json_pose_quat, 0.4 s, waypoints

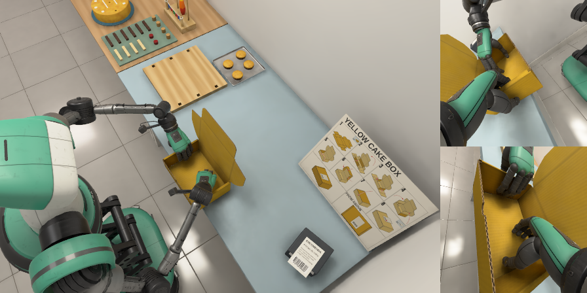R 484 -34 777, 1 0 -100, 53 85 1, 62, tips 15 8 124, 20 85 125, 4 85 125, -13 86 122, -28 90 109. L 458 134 793, -1 -4 -100, -11 99 -4, 4, tips 16 -40 123, 21 -59 124, 4 -60 124, -12 -60 121, -28 -61 109. Base. Camera 330 -482 1965, 22 43 -88, 88 -47 -1
{"right": {"position": [0.484, -0.034, 0.777], "rotation": [0.006, 0.274, 0.962, 0.002], "gripper": 0.062, "thumb": [0.015, 0.008, 0.124], "index": [0.020, 0.085, 0.125], "middle": [0.004, 0.085, 0.125], "ring": [-0.013, 0.086, 0.122], "little": [-0.028, 0.090, 0.109]}, "left": {"position": [0.458, 0.134, 0.793], "rotation": [0.004, 0.054, -0.998, 0.022], "gripper": 0.004, "thumb": [0.016, -0.040, 0.123], "index": [0.021, -0.059, 0.124], "middle": [0.004, -0.060, 0.124], "ring": [-0.012, -0.060, 0.121], "little": [-0.028, -0.061, 0.109]}, "base": [0.000, 0.000, 0.000]}

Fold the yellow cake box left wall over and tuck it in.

{"right": {"position": [0.484, -0.043, 0.804], "rotation": [0.000, 0.272, 0.962, -0.003], "gripper": 0.061, "thumb": [0.016, 0.011, 0.125], "index": [0.021, 0.085, 0.126], "middle": [0.005, 0.089, 0.126]}, "left": {"position": [0.459, 0.133, 0.792], "rotation": [0.004, 0.053, -0.999, 0.006], "gripper": 0.000, "thumb": [0.020, -0.069, 0.109], "index": [0.020, -0.044, 0.118], "middle": [0.004, -0.054, 0.122], "ring": [-0.012, -0.056, 0.120], "little": [-0.028, -0.059, 0.108]}}
